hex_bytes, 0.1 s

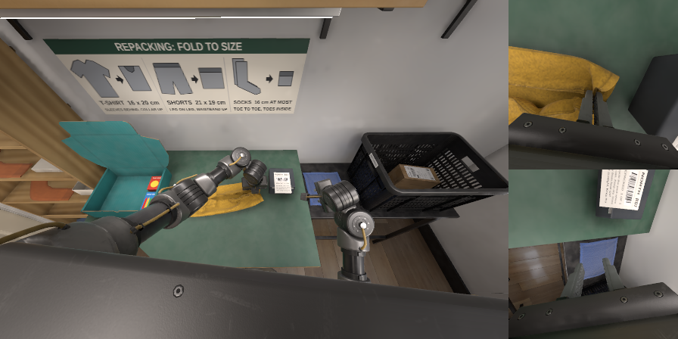R 265 628 318, 9 88 46, -27 -42 86, 35. L -2 745 404, -2 99 14, 99 1 10, 5. Base. Head 6 54. Camera 768, 0 81 58, 100 0 0

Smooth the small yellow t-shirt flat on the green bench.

800800800800800800AF981A7B979F7C481B7F7F11800800800800800
